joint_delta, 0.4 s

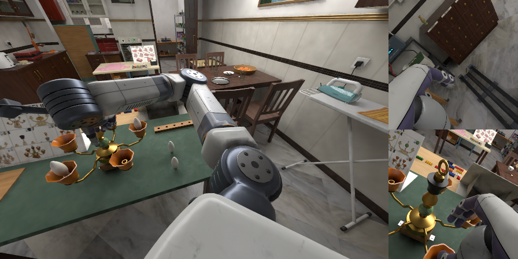R joints 100 49 -80 127 59 -112 116, 511 -210 1087, 26 7 -96, 70 -71 14, 46, tips 15 16 124, 24 78 125, 7 78 125, -10 40 66, -21 39 60. L joints 129 98 -105 112 66 -83 42, 449 551 1076, 8 4 -100, -86 -50 -9, 96, tips 15 10 124, 24 -101 126, 6 -104 125, -10 -40 66, -22 -39 59. Torso joints 652. Base. Head -63 40. Camera 89 -75 1374, 35 -68 -64, -89 -46 0

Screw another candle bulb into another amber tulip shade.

R500500500500501499500501t500500500i500500500m499500500r500500500l500500500 L500501501501500500500500t500500500i500497499m500500500r500500500l500500500 B524526363 E500500
